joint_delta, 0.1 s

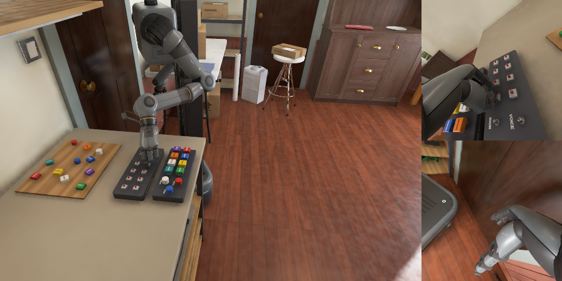R joints -59 14 0 97 45 -22 -40, 27 -370 566, -25 1 -97, 97 0 -25, 96, tips 17 -13 122, 29 106 123, 6 107 125, -18 107 121. L joints -41 12 21 126 -10 -73 67, 223 565 845, 3 7 -100, -14 -99 -7, 0, tips 16 -38 123, 24 -57 125, 6 -44 75, -13 -40 67. Torso joints 690. Base. Camera 271 1337 1468, -30 -76 -58, -93 36 1

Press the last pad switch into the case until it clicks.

R497498501505495498502500 L503504505504513483492500t501501501i500501500m500500500r500500500 T499 B500500500
